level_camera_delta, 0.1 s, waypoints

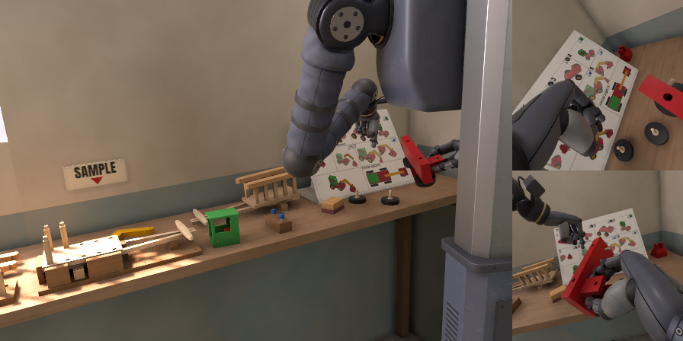R 475 286 1102, -85 50 19, 1 -34 94, 24, tips 16 26 124, 25 65 125, 6 65 126, -10 43 56, -22 42 51. L 353 251 1266, 6 98 16, -33 17 -93, 0, tips 21 -44 80, 17 -48 125, 6 -43 75, -10 -40 66, -22 -39 60. Base. Camera 443, -2 24 97, 100 7 0

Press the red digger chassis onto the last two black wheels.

R497499501504493493485t502535486i497483494m500483492r500500500l500500500 L500500499500501500500t502499501i500500500m500500500r500500500l500500501 B500500500
